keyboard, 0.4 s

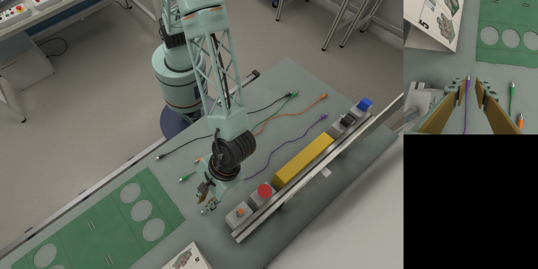R -58 874 186, -28 94 -21, -59 0 80, 27. Base. Camera 953, -7 88 47, 100 8 0

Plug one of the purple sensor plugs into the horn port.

> d5 f40 s3
